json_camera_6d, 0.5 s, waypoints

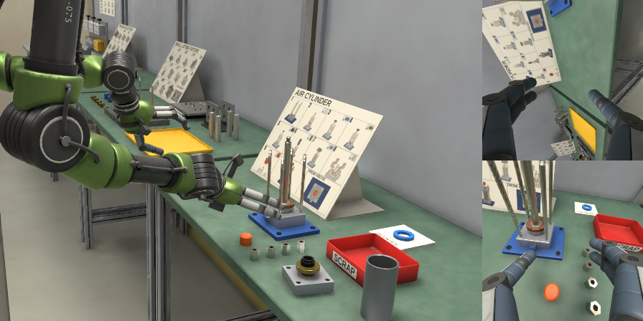R 51 105 1278, 77 36 53, 54 8 -84, 82, tips 0 -50 146, 12 49 147, -12 49 146. L -178 -59 1442, 65 42 63, -67 70 23, 80, tips 0 49 145, 12 -47 147, -12 -48 147. Base. Camera 569, 4 -95 -30
{"right": {"position": [0.051, 0.105, 1.278], "rotation": [0.345, -0.930, 0.131, 0.535, 0.080, -0.841], "gripper": 0.082, "thumb": [0.000, -0.050, 0.146], "index": [0.012, 0.049, 0.147], "middle": [-0.012, 0.049, 0.146]}, "left": {"position": [-0.178, -0.059, 1.442], "rotation": [0.346, 0.575, -0.741, -0.672, 0.703, 0.232], "gripper": 0.080, "thumb": [0.000, 0.049, 0.145], "index": [0.012, -0.047, 0.147], "middle": [-0.012, -0.048, 0.147]}, "base": [0.000, 0.000, 0.000]}

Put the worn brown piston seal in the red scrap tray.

{"right": {"position": [0.063, 0.099, 1.359], "rotation": [0.343, -0.930, 0.129, 0.542, 0.084, -0.836], "gripper": 0.082, "thumb": [0.000, -0.050, 0.146], "index": [0.012, 0.048, 0.147], "middle": [-0.012, 0.050, 0.147]}, "left": {"position": [-0.178, -0.059, 1.443], "rotation": [0.346, 0.575, -0.741, -0.672, 0.703, 0.232], "gripper": 0.080, "thumb": [0.000, 0.049, 0.145], "index": [0.012, -0.047, 0.147], "middle": [-0.012, -0.048, 0.147]}, "base": [0.000, 0.000, 0.000]}
